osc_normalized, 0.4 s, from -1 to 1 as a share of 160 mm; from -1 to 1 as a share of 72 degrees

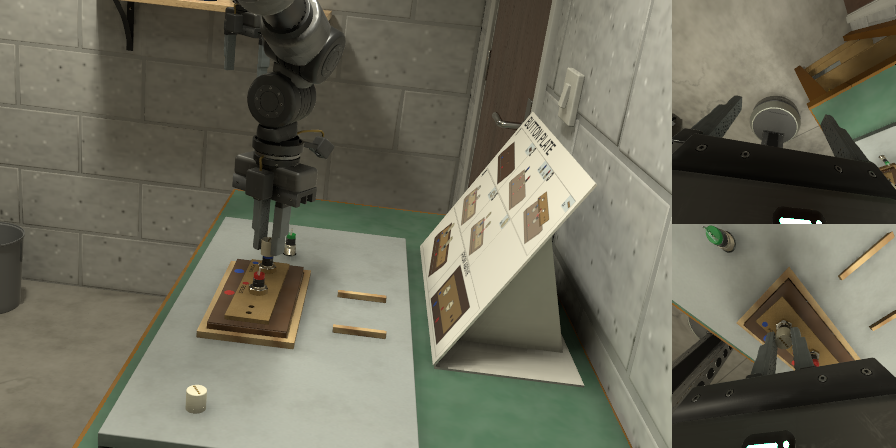R 328 -496 85, 0 1 -100, 28 -96 -1, 20. L 651 54 220, 0 0 -100, 0 -100 0, 110. Base. Camera -313 -1330 498, 64 69 -34, 76 -64 11

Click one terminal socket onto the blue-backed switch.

[-0.002, -0.003, -0.025, 0.000, 0.000, 0.000, 0.99, 0.000, 0.000, 0.000, 0.000, 0.000, 0.000, -1.00, 0.000, 0.000, 0.000]
